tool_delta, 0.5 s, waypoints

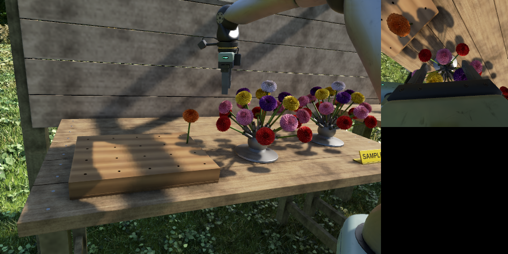R 136 125 872, 11 99 5, 23 -7 97, 86. Base. Camera 349, 2 30 95, 100 -8 0

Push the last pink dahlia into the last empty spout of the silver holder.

R512482403503504500523 B500500500
